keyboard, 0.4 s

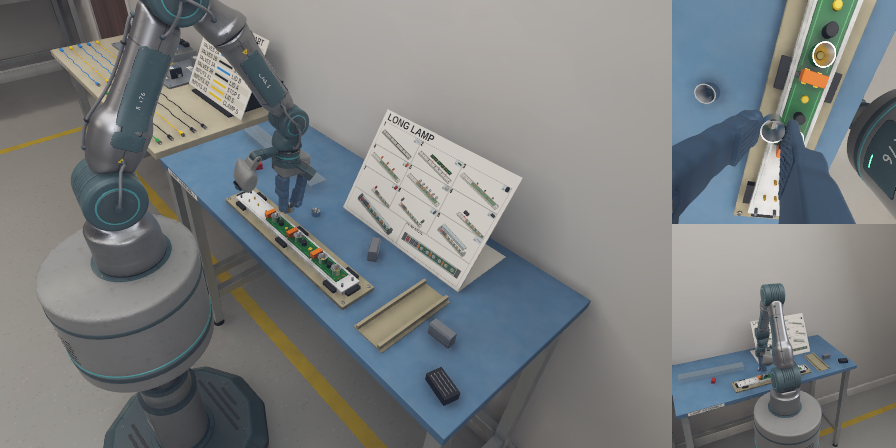R -127 779 1010, -9 99 -7, -77 -11 -63, 24. Base. Camera 853, 1 64 77, 100 -1 0

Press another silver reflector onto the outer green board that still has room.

> a5 f10 s38 x23
